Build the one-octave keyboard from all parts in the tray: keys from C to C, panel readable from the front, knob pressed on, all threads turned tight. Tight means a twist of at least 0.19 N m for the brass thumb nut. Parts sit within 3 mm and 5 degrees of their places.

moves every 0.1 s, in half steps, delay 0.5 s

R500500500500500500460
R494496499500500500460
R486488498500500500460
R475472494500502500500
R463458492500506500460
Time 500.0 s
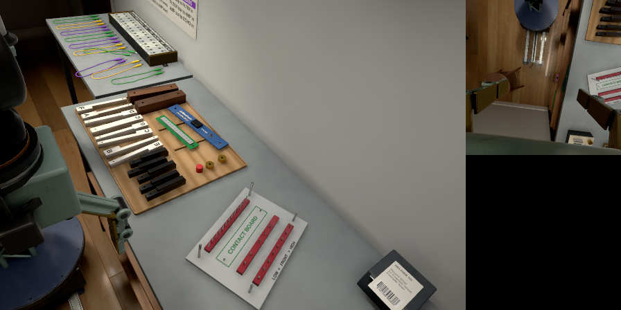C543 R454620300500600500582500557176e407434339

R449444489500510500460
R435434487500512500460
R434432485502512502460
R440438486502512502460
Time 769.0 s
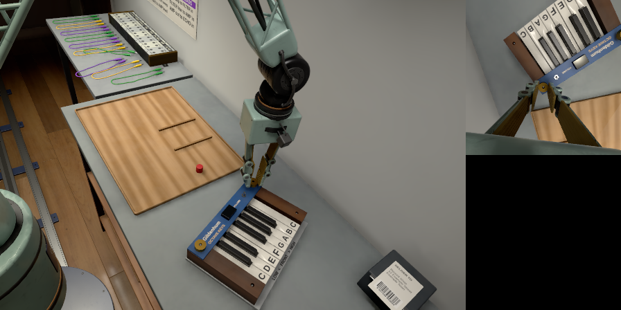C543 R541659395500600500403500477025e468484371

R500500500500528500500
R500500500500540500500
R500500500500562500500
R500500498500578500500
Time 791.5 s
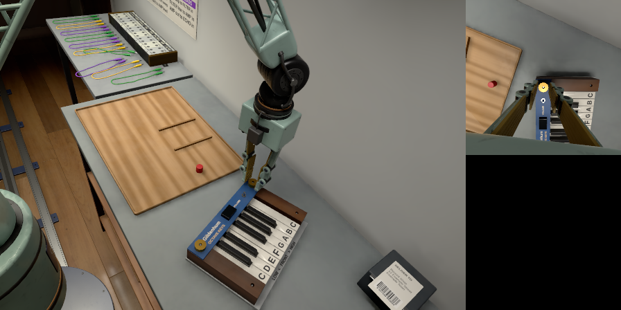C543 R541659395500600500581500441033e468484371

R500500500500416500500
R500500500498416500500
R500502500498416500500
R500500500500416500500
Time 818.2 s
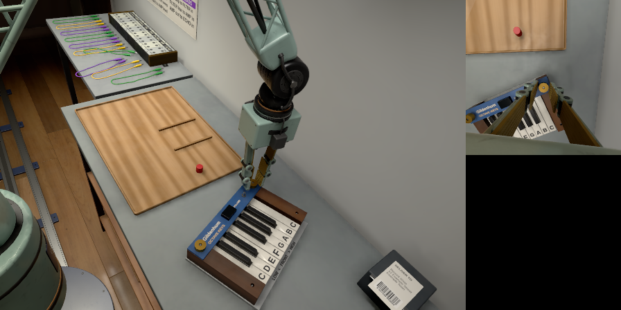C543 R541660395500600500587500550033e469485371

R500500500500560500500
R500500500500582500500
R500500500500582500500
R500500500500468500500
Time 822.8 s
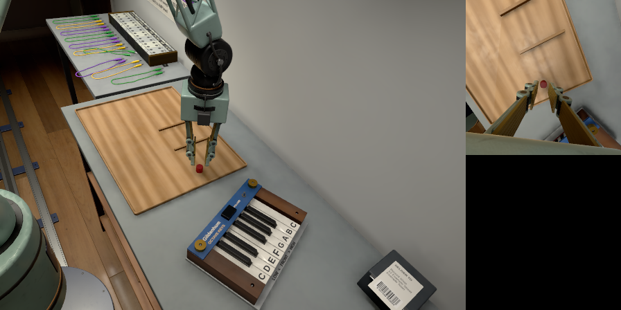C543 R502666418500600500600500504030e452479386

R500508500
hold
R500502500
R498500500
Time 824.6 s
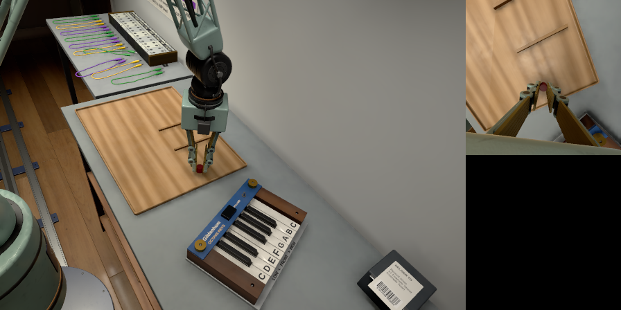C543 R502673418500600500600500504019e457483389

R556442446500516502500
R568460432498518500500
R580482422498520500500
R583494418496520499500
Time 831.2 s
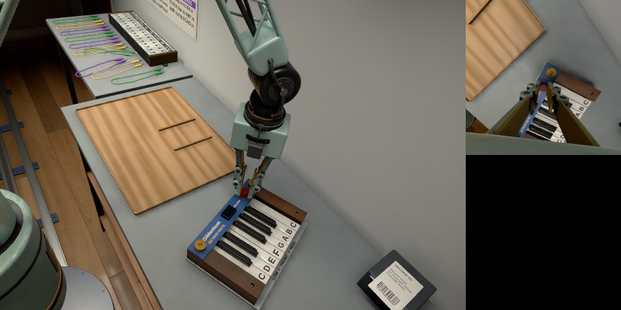C543 R534659385500600500597500477019e465481365

hold
hold
hold
R500496502
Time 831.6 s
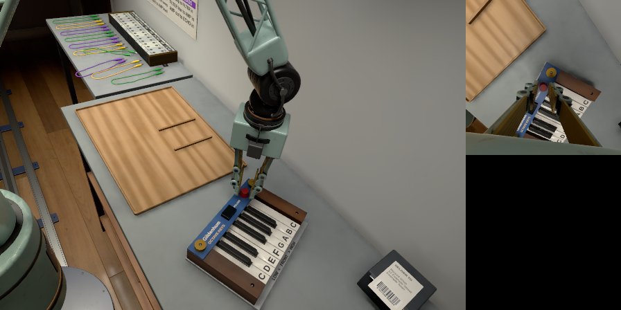C543 R534659385500600500597500477029e465481365

R500492502
R500484500
R502478500
R500464500
R500452500
R500440500
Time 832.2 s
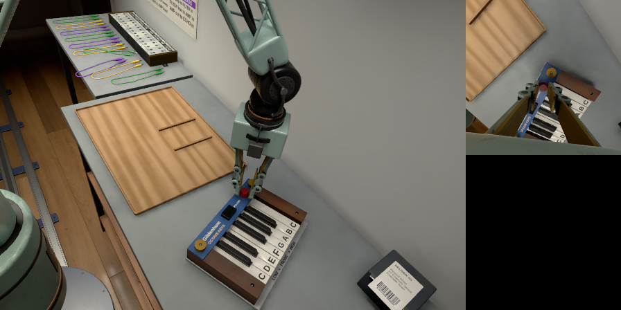C543 R534659385500600500597500477026e465481365

R500436500500500500534
R500436500
R500442500
R500456500500500502500
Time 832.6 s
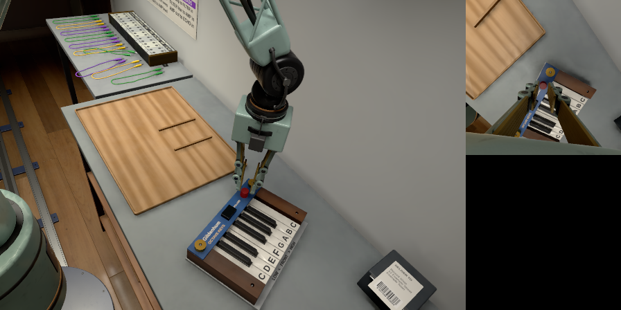C543 R535653385500600500597500477026e462479364

R500468500
R502478500
R500486500
R500494500
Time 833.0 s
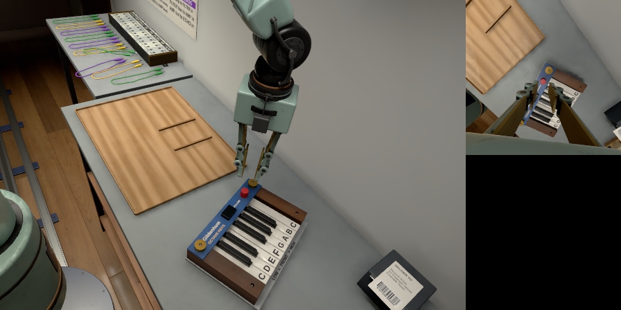C543 R535639385501600500597499477037e453474362

R500498500
hold
hold
hold
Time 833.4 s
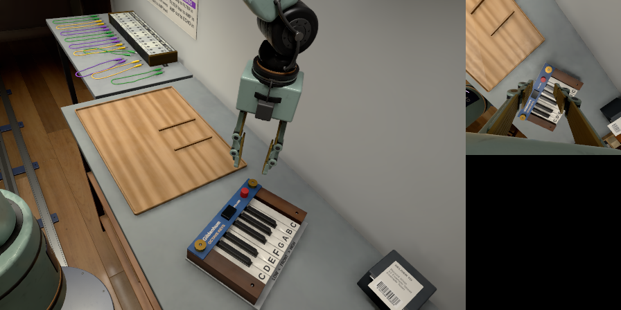C543 R535633385500600500597500477060e448472360

hold
hold
hold
hold
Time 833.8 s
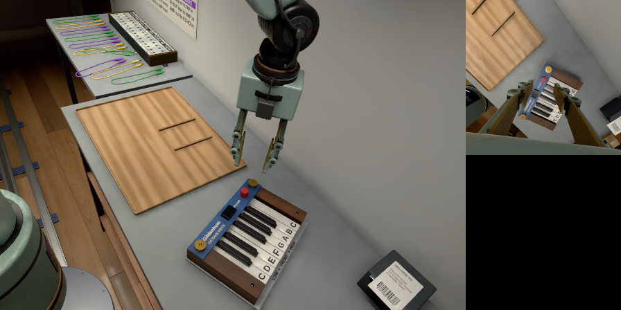C543 R535632385500600500597500477060e448472360

hold
hold
hold
hold
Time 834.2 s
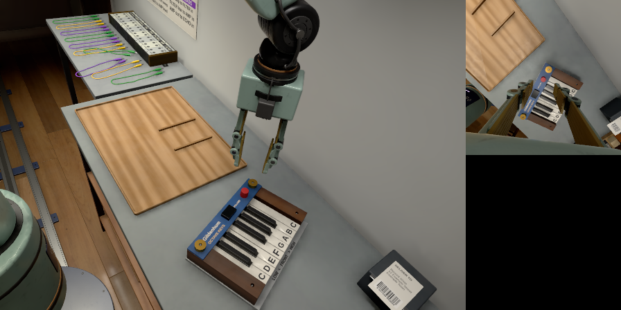C543 R535632385500600500597500477060e448472360

done
